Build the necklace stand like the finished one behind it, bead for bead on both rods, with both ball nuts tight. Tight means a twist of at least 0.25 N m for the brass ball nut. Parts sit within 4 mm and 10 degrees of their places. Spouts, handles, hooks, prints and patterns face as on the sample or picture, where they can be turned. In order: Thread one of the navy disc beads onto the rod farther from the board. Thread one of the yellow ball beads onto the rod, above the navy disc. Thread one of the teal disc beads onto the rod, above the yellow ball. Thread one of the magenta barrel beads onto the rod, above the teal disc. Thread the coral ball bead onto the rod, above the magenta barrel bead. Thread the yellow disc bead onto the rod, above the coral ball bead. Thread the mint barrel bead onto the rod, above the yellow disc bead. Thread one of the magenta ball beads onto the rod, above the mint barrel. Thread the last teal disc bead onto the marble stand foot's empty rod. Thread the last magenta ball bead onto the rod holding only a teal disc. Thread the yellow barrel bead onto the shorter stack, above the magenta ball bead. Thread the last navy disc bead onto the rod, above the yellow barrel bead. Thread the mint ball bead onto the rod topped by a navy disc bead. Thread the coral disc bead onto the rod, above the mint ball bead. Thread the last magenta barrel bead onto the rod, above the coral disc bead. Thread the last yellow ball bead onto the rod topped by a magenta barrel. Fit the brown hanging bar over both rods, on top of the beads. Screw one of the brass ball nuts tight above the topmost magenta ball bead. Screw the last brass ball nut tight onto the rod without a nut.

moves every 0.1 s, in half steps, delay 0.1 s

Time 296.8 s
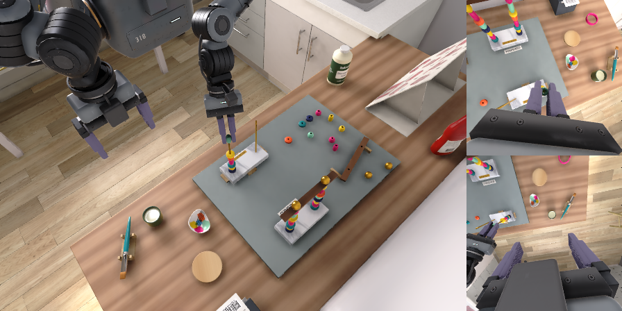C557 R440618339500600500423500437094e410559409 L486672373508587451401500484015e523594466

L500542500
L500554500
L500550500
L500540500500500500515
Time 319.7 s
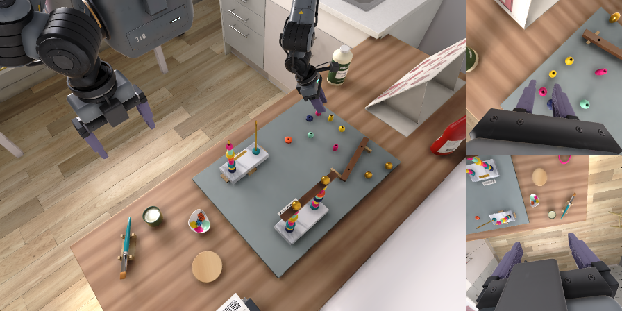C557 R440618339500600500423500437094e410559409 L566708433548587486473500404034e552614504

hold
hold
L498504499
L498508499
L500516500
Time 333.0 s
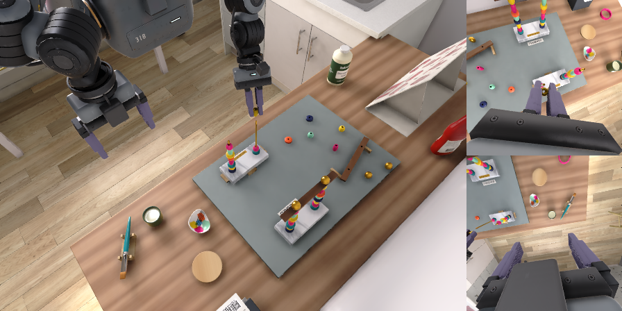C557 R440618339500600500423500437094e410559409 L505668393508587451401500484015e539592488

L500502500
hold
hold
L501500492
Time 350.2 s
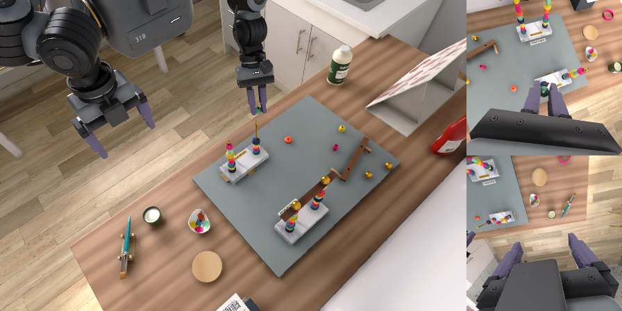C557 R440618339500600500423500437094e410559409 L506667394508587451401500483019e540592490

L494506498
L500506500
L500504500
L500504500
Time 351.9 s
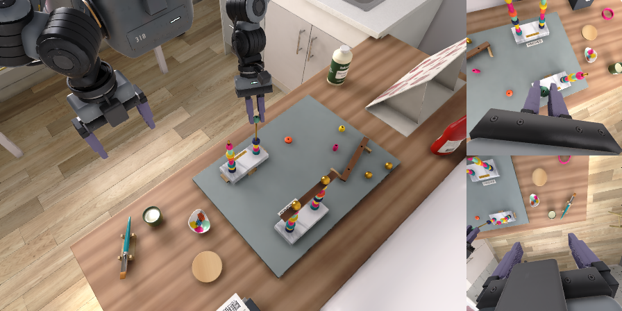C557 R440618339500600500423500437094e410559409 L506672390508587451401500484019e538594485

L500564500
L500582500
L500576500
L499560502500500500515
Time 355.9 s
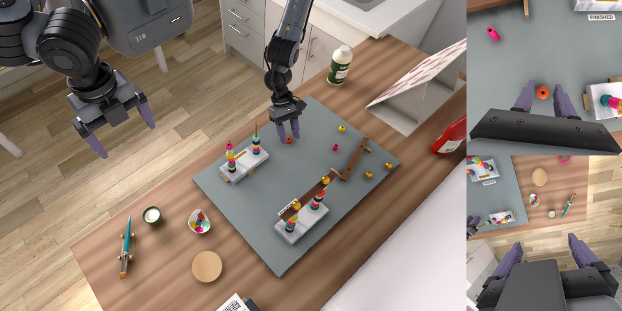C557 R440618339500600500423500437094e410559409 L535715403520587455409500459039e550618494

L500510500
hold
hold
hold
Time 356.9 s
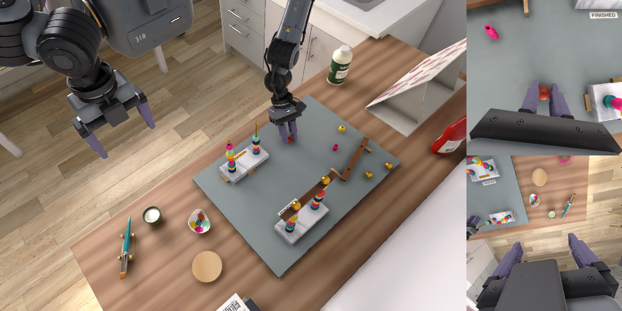C557 R440618339500600500423500437094e410559409 L535715403520587455409500459024e550619494

L485424496500504500500e495454507
L472410490500508500500e491448505
L460406487500512500500e486444498
L451408483500514500500
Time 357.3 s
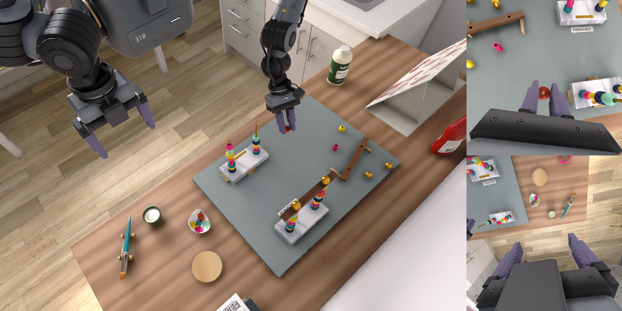C557 R440618339500600500423500437094e410559409 L531697402518587453407500463024e549610496

L449408482500514500500
L446408483500514500500
L443414482500514500500
L437426479500514500500
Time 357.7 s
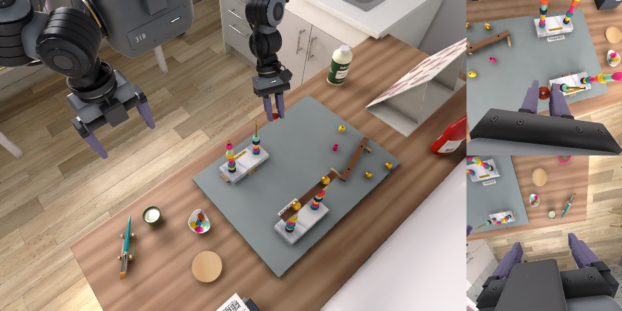C557 R440618339500600500423500437094e410559409 L519677398513586451404500473024e545599494

L439450480500514500500
L446474483502512501500e478476475
L464492489502508501500
L483502495500504500500
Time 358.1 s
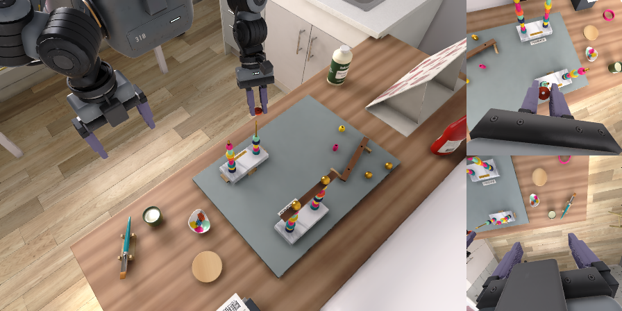C557 R440618339500600500423500437094e410559409 L506667394509587451401500483024e540592490

L494506499
L500506500
hold
L500504500
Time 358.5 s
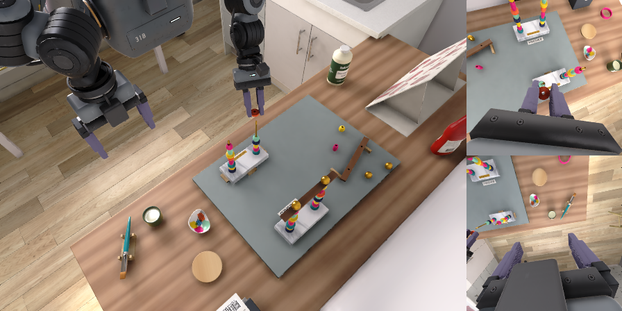C557 R440618339500600500423500437094e410559409 L505669394508587451401500484024e539592488

hold
L500500500
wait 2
L502500490
L503500482
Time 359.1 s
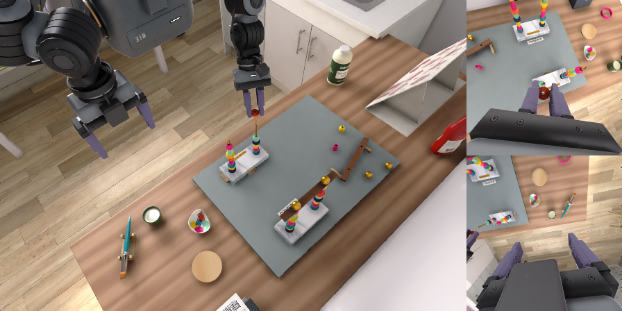C557 R440618339500600500423500437094e410559409 L505669394508587451401500484024e539592488

L503502477
L504504480
L503504488
L500506496
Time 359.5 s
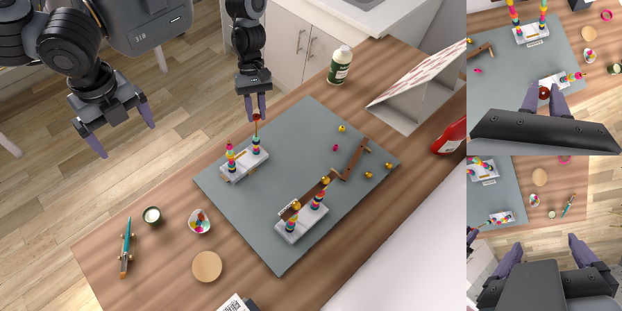C557 R440618339500600500423500437094e410559409 L506669389508587451401500484024e538593485

L501512498
L500516500
L500524500
L500534500
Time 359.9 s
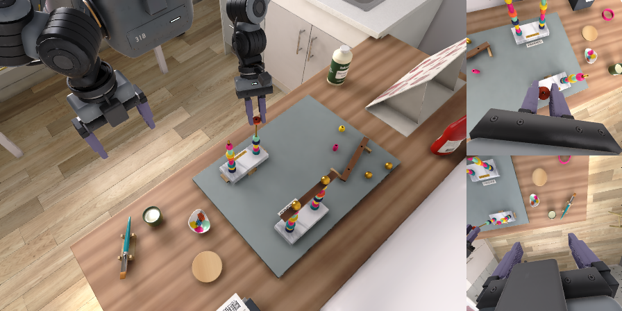C557 R440618339500600500423500437094e410559409 L506672389508587451401500484024e538594484

L500550500
L500562500
L500558500
L500546500498500499516e500520489
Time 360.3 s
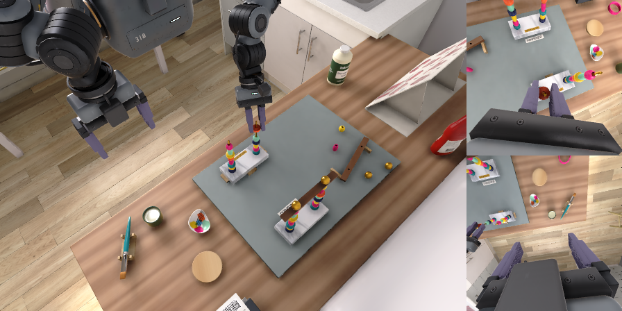C557 R440618339500600500423500437094e410559409 L506682389508587451401500484024e539600482

L500528500
L500514500
L500506500
hold
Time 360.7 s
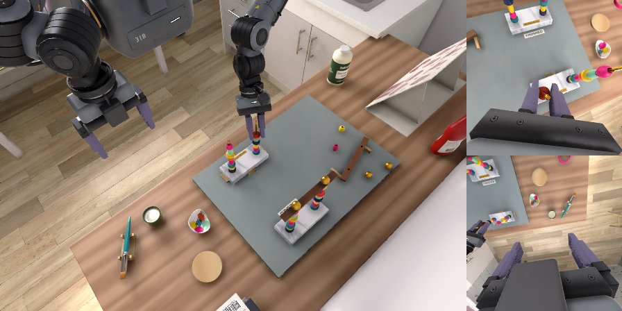C557 R440618339500600500423500437094e410559409 L506689389508586450401500484029e540603481

hold
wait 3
L500498504
L500494511
L495486526
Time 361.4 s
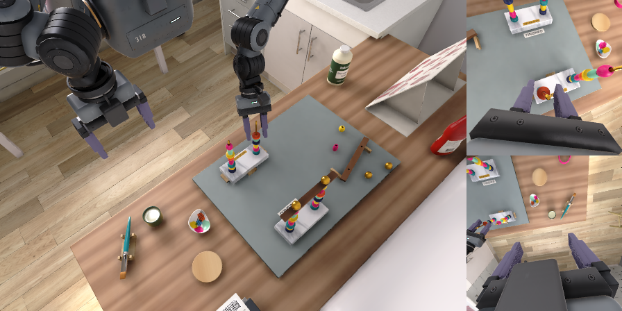C557 R440618339500600500423500437094e410559409 L506689389508586450401500484040e540603481

L496478540502500501490
L512480544502498501500
L531488539500496500500
L559508521500494500500
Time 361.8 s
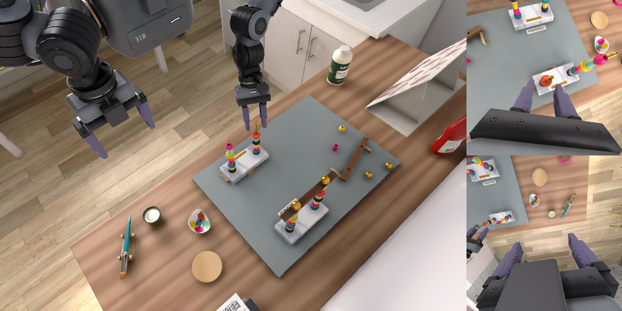C557 R440618339500600500423500437094e410559409 L507685397509587451401500483040e542601487

L581524500500492500500
L595532491500490500500e515520522
L601534489500488500500e514522519
L605534489500488500500e514530517
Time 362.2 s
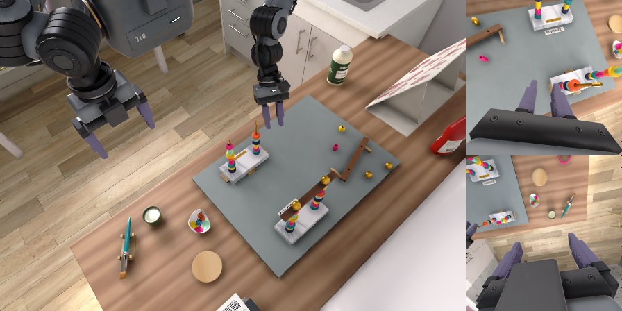C557 R440618339500600500423500437094e410559409 L523689398511587451403500477030e547604494

L602536490500488500500e510526511
L603534488498488499500
L602536490498488499500
L602536490500490500500
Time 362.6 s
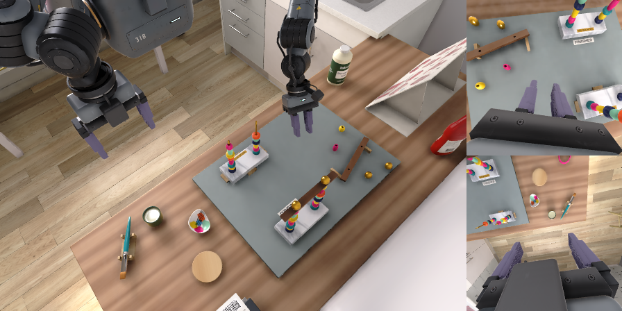C557 R440618339500600500423500437094e410559409 L546697396516587453405500469030e549610497

L598534490500490500500
L583526490499490497500
L564522493501492498500
L541518496500496500500
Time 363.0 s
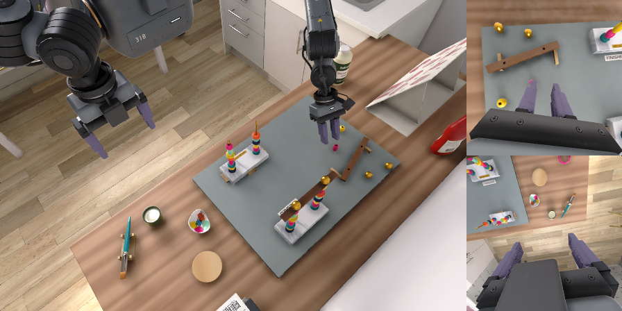C557 R440618339500600500423500437094e410559409 L567704393519587454408500461030e550616495

L520514498
L506514501
L500512500
hold
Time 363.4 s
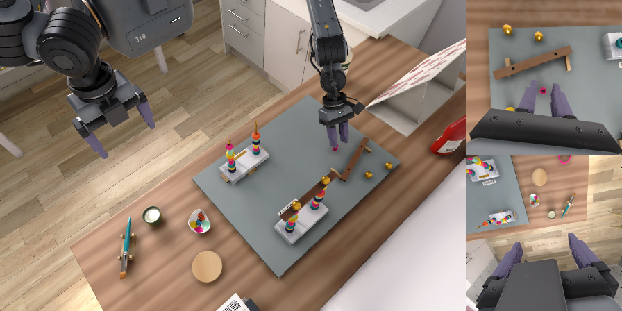C557 R440618339500600500423500437094e410559409 L573708393520587454409500460030e549619493

L500502500500498500500
hold
hold
L500504500
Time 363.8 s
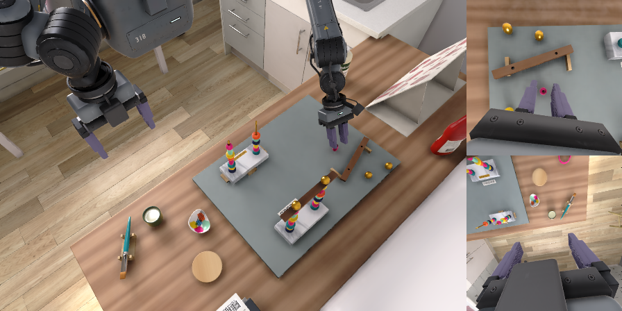C557 R440618339500600500423500437094e410559409 L573709393521587455409500459030e549619493

L500510500
L500522500
L499532502500500500483
L499530502
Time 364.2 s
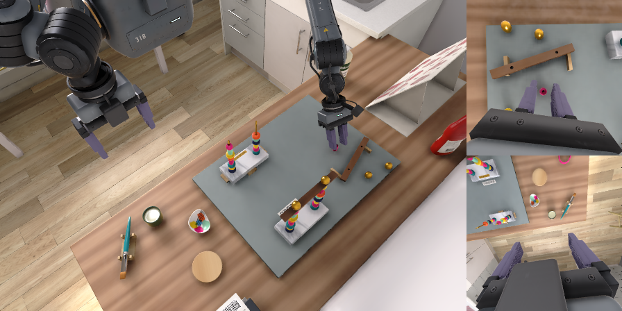C557 R440618339500600500423500437094e410559409 L573711393520587454409500459030e549621492

L500520500
L500510500
hold
hold
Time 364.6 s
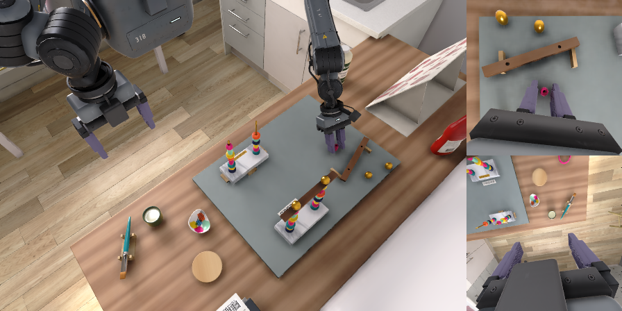C557 R440618339500600500423500437094e410559409 L573716393521587454409500459020e549623492

hold
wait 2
L501496498
L501488498
L500466500
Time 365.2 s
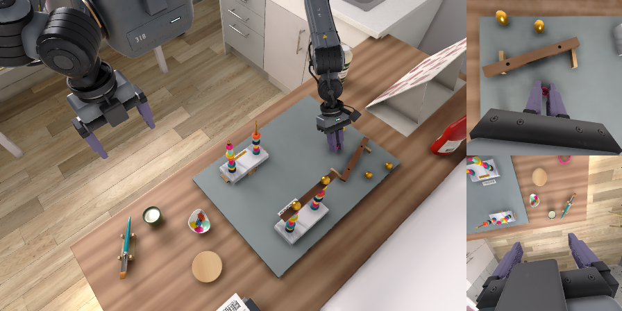C557 R440618339500600500423500437094e410559409 L573716393521587455409500459015e549623492

L493446501e501464509
L471432501500504500500e500454515
L446428499500508500500e498452514
L426432501500508500500e497458512
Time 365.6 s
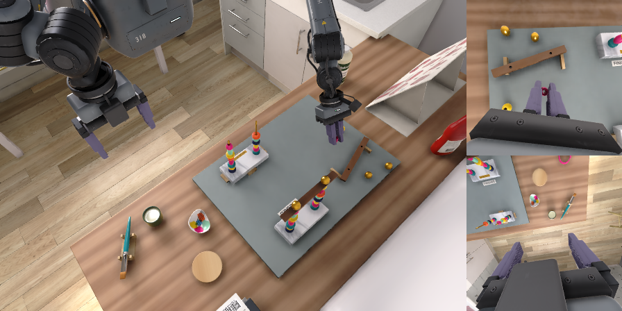C557 R440618339500600500423500437094e410559409 L568703393520586454408500461015e549617494

L415434500500510500500
L410436501500510500500
L411438499502510501500
L409438498502512501500
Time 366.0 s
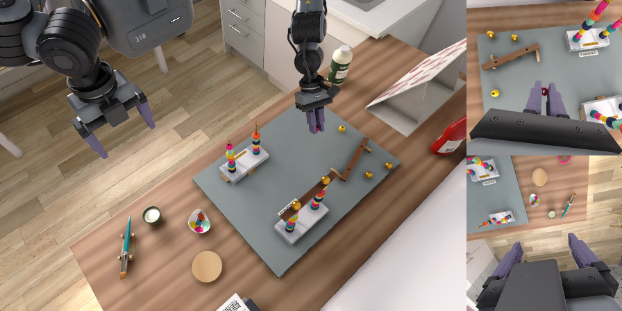C557 R440618339500600500423500437094e410559409 L550688393517586452406500467015e548608497

L411438499500510500500
L410438501500510500500
L409440500500510500500e478456486
L407448499502510501500e477458483
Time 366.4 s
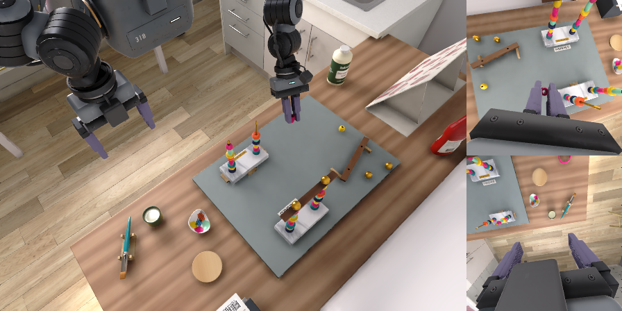C557 R440618339500600500423500437094e410559409 L530675393513586451403501475015e545600496

L406458501502510501500e476466479
L415474500499510502500e479476478
L428490500499508502500
L452500499502506501500
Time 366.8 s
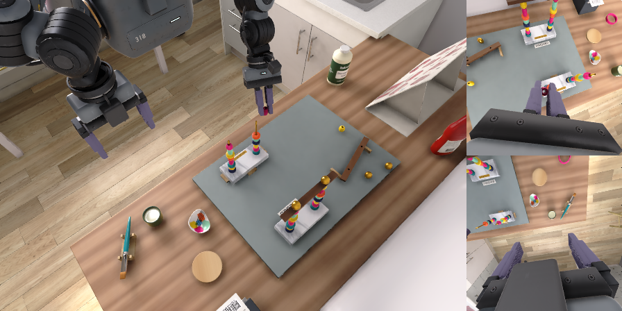C557 R440618339500600500423500437094e410559409 L510667393509586450402500482015e540592491

L476504501
L491506501
L498506499
L500504500
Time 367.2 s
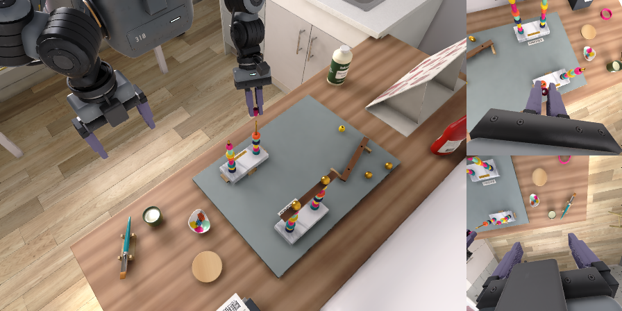C557 R440618339500600500423500437094e410559409 L505668393508587451401500484015e539591488

L502504501
hold
hold
hold
L501500492
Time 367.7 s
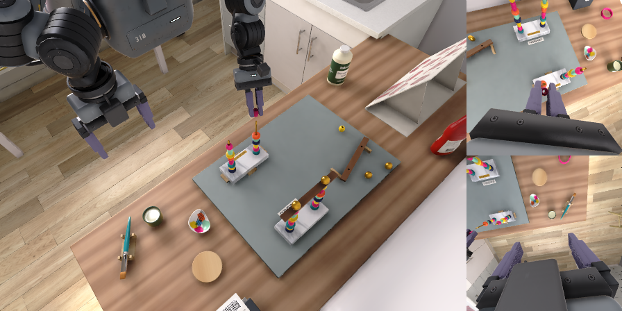C557 R440618339500600500423500437094e410559409 L506668394508587451401500484015e539591488

L502500486
L501500483
L500502485
L499504491
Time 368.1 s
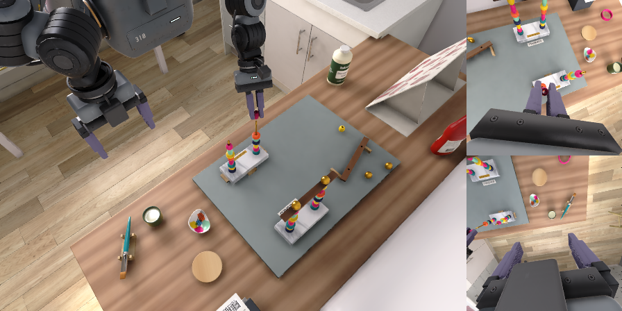C557 R440618339500600500423500437094e410559409 L506668391508587451401500484015e538592486

L502506496
L501512498
L500516500
L500522500
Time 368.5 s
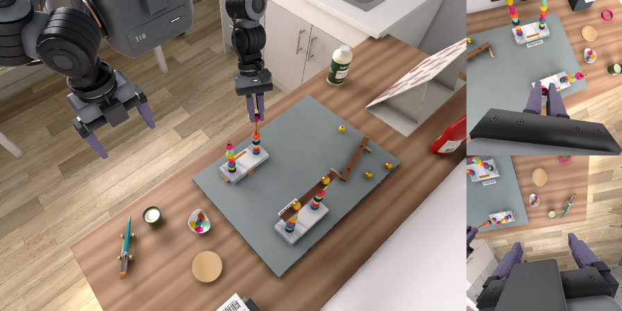C557 R440618339500600500423500437094e410559409 L506670390508587451401500484015e538593485

L502530501
L500542500
L500552500
L500550500
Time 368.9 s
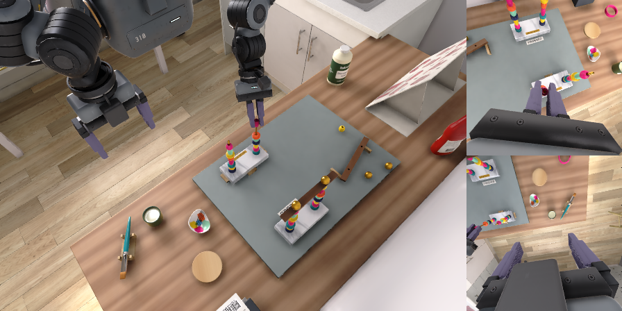C557 R440618339500600500423500437094e410559409 L506677390508587451401500484015e539596484

L500540500498500499515
L500524500
L500514500
hold
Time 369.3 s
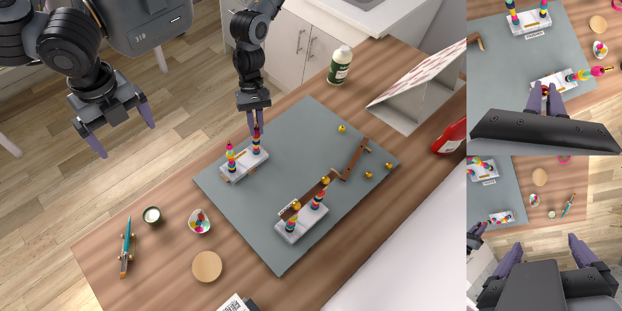C557 R440618339500600500423500437094e410559409 L506686390508586450401500484015e540601482

hold
hold
hold
hold
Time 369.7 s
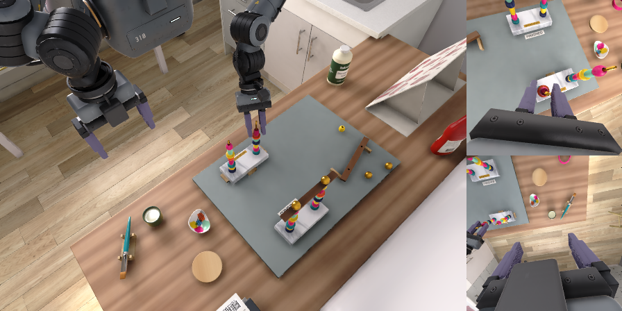C557 R440618339500600500423500437094e410559409 L506686390508586450401500484030e540602482

hold
L500498504
L498494510
L495486526e503484519
L496478540500500500504
L512480549
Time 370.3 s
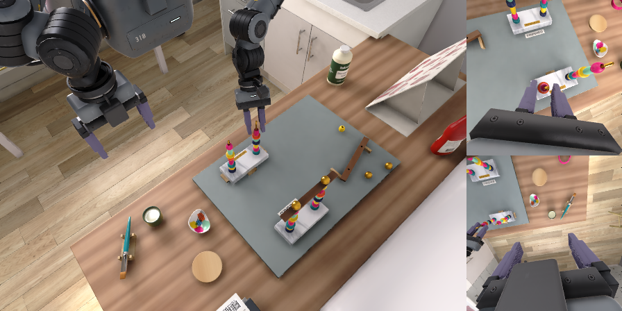C557 R440618339500600500423500437094e410559409 L505685392508586450401500484030e540600484

L531488548500496500500
L559508536502494501500
L582524522502492501500
L596532515500490500500e525524548
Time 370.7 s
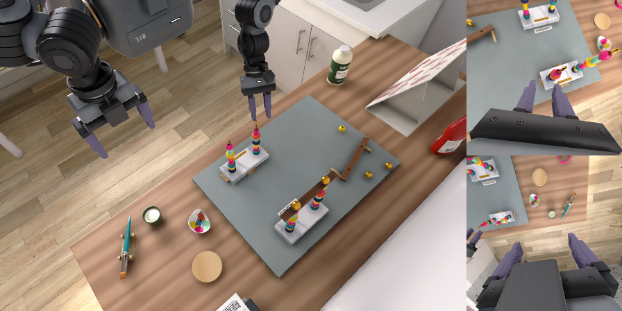C557 R440618339500600500423500437094e410559409 L512683402510586451402500481034e545600495

L600534515500490500500e521524546
L602536516500490500500e519530541
L600536515500490500500e517528538
L601534513498490499500e514526534
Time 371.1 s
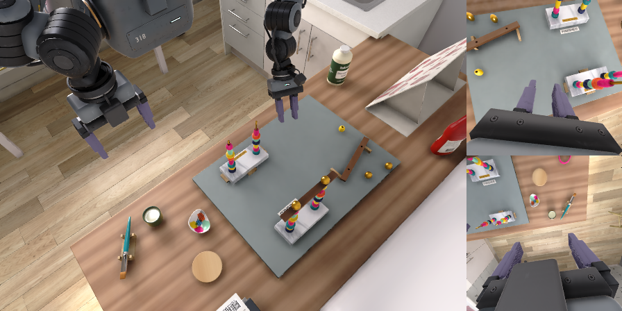C557 R440618339500600500423500437094e410559409 L534690405513587452403500474034e550606505

L600534515498490499500e511524531
L600534515500490500500
L600534515500490500500
L600532515500490500500
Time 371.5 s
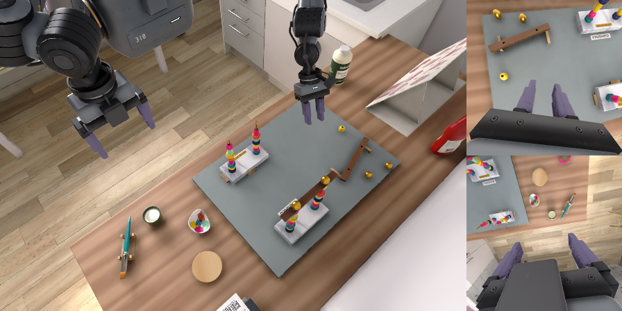C557 R440618339500600500423500437094e410559409 L556698409516587453406500467034e553611511

L596532515500492500500
L578526512501492498500
L560520508
L535518504500496500500
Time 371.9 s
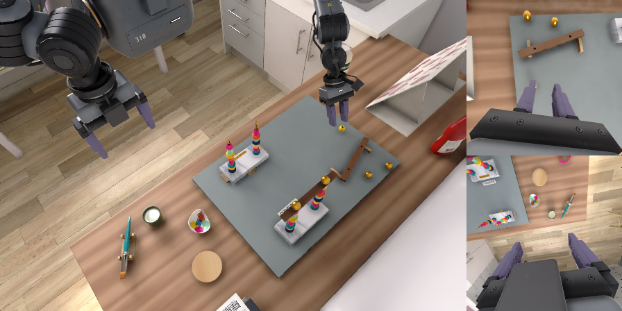C557 R440618339500600500423500437094e410559409 L577705412520587454408500461034e554616512

L516514503
L504512500
L502512501
hold
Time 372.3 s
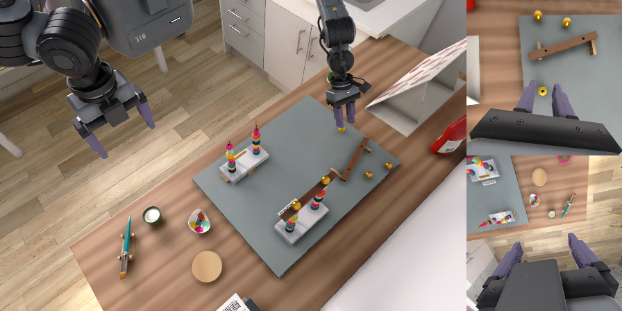C557 R440618339500600500423500437094e410559409 L582708412520587455409500459034e554618512

hold
hold
hold
L500504500
L500510500
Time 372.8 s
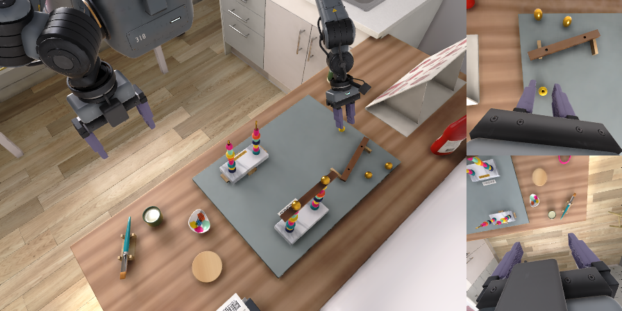C557 R440618339500600500423500437094e410559409 L582709412520587455409500459034e554619511

L500524500e500506496
L498532499498500499483e500512489
L498530499
L499522502500500500500
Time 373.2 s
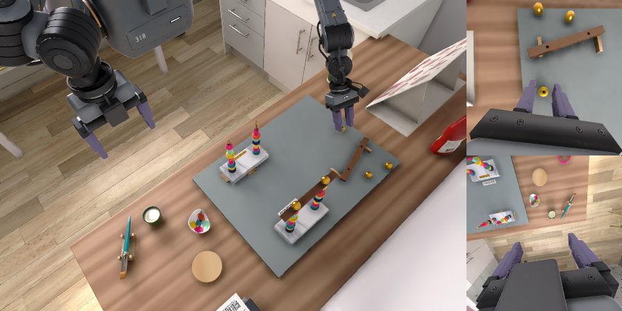C557 R440618339500600500423500437094e410559409 L582713412521587454409500459034e554620510

L502510501
hold
hold
hold
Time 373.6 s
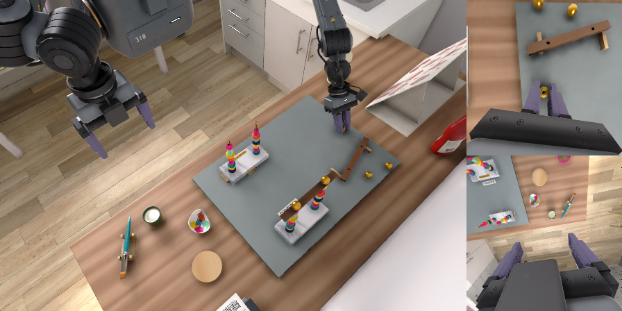C557 R440618339500600500423500437094e410559409 L582716412521587454409500459019e554622510

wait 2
L500496500
L500488500
L498468499
L494448499
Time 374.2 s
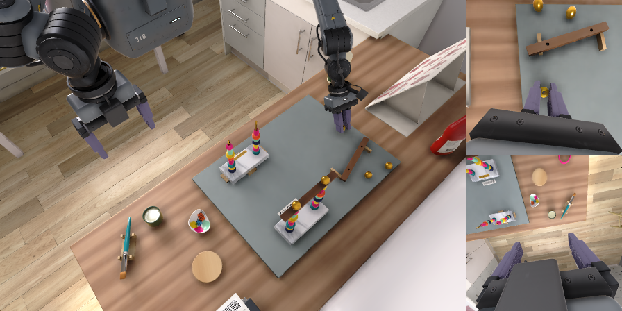C557 R440618339500600500423500437094e410559409 L582714412521587454409500459019e554621510

L473434493500502500500
L445430485500506500500
L424436480500508500500
L414442478500510500500e492462492
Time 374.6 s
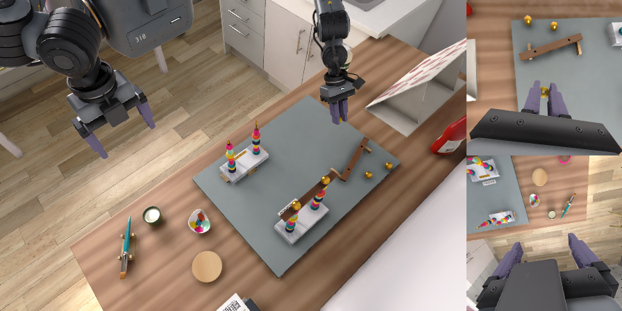C557 R440618339500600500423500437094e410559409 L573700410519586453408500462019e554615513

L409444478502510501500
L410444477502508501500
L410444477500508500500
L409444478500510500500
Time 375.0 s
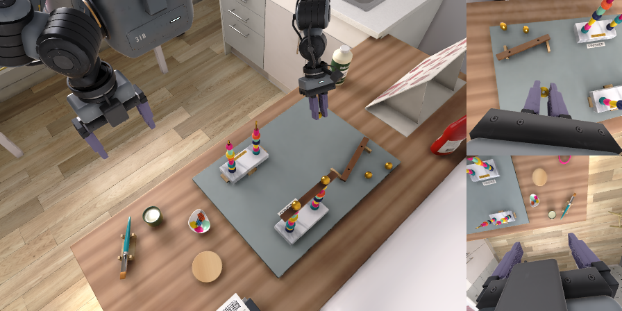C557 R440618339500600500423500437094e410559409 L554687405516586453405500468019e552607510

L409446478502510501500e482460471
L408444476500510500500e477458466
L408446476500510500500e476462464
L407450478502508501500e475464461
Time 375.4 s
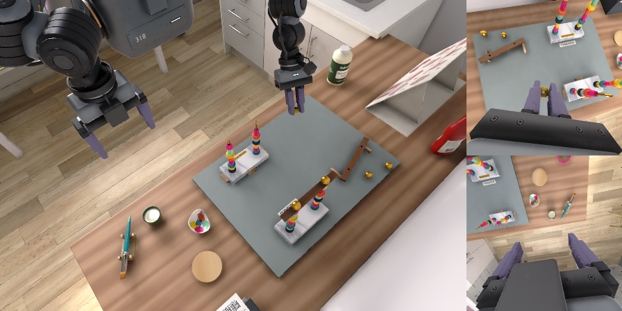C557 R440618339500600500423500437094e410559409 L533675400513586451403501475019e548599504

L405458477500508500500e472466458
L405470477500510500500e471472455
L419486481501508503500e474482458
L435496483499506502500
